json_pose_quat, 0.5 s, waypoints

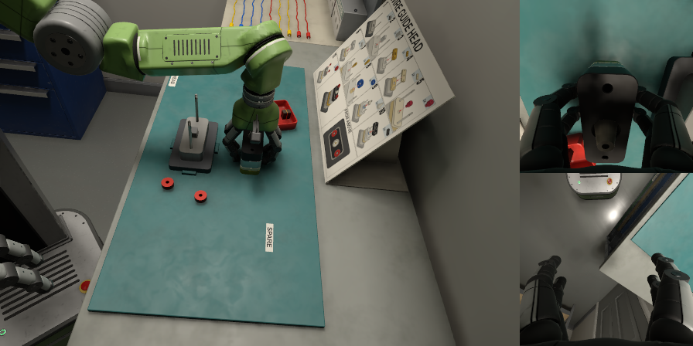R 522 92 190, 0 0 -100, 0 100 0, 126, tips 18 -74 147, 18 74 147, -18 74 147, -18 -74 147. L 383 583 25, 0 0 -100, -63 -78 0, 48, tips 18 31 147, 18 -33 147, -18 -32 147, -18 34 147. Base. Camera 774 241 580, -46 45 -77, 60 80 11
{"right": {"position": [0.522, 0.092, 0.190], "rotation": [0.001, 0.000, -1.000, 0.001], "gripper": 0.126, "thumb": [0.018, -0.074, 0.147], "index": [0.018, 0.074, 0.147], "middle": [-0.018, 0.074, 0.147], "ring": [-0.018, -0.074, 0.147]}, "left": {"position": [0.383, 0.583, 0.025], "rotation": [0.001, -0.943, 0.333, 0.001], "gripper": 0.048, "thumb": [0.018, 0.031, 0.147], "index": [0.018, -0.033, 0.147], "middle": [-0.018, -0.032, 0.147], "ring": [-0.018, 0.034, 0.147]}, "base": [0.000, 0.000, 0.000]}

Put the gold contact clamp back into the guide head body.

{"right": {"rotation": [0.001, 0.000, -1.000, 0.000]}, "left": {"position": [0.383, 0.583, 0.024], "rotation": [0.000, -0.943, 0.334, 0.001], "gripper": 0.022, "thumb": [0.019, -0.006, 0.132], "index": [0.018, 0.015, 0.125], "middle": [-0.018, 0.016, 0.125], "ring": [-0.018, -0.014, 0.126]}}
